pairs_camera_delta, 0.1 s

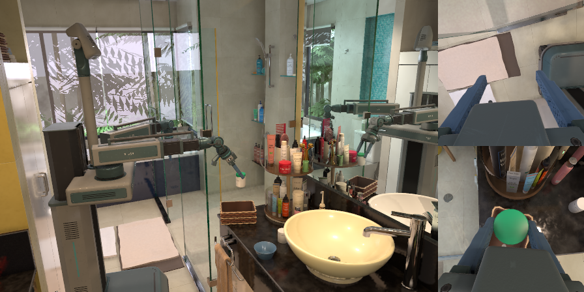R 120 159 1787, 56 76 32, 21 24 -95, 52. L -348 79 2300, 3 97 25, 21 24 -95, 80. Camera 880, -3 -97 -26

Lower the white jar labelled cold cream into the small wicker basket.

R: position x=+0 y=+25 z=+7 rotation rx=+0.2 ry=+0.2 rz=-1.0 grip=-8 | L: position x=+1 y=+28 z=+8 rotation rx=+0.0 ry=+0.0 rz=+0.0
